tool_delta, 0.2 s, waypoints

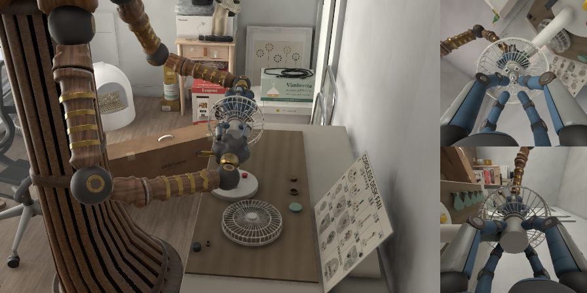R 48 829 1465, 10 0 100, 70 -71 -7, 50, tips 0 -33 178, 35 1 178, 0 36 177, -35 0 177. L 66 829 1624, -10 0 -99, 1 100 0, 34, tips 0 26 178, 25 0 178, 0 -27 178, -27 0 179. Base. Camera 1886, 0 52 86, 100 0 0

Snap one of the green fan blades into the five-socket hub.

R500500500500500500485t500533480i454499470m501456472r545499471 L500500482500500500500t500500500i501500500m500500500r500500500 B500500500
